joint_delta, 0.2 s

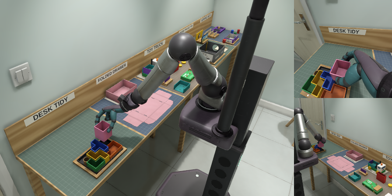R joints -72 44 -37 121 -21 -34 93, 437 363 126, 1 63 -78, 100 -1 0, 54, tips 15 10 124, 24 79 125, 7 79 125, -10 42 56, -22 42 51. Torso joints 731. Base. Camera -197 967 916, 44 -68 -58, -82 -57 4

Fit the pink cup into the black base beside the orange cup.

R500522504495515489496485t501511499i500495499m500495499r500499501l500500500 B500500500
